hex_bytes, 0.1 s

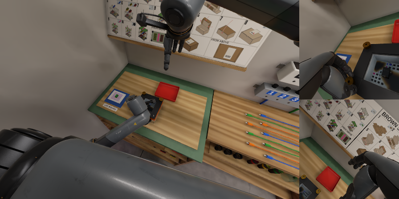R 77 260 378, 0 100 0, 27 0 96, 96, tips 17 -13 122, 29 106 123, 6 107 125, -18 107 121. L -91 610 355, 1 100 1, 48 0 -88, 19, tips 17 -28 123, 25 -63 124, 6 -64 124, -14 -43 56. Base. Head 16 56. Camera 714, 0 83 56, 100 0 0

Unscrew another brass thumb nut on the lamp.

800800800800800800000800800800800800800800800800800800800800800800800800800F2A7FA83C8078007E58078007DA80B800800800800800800800800
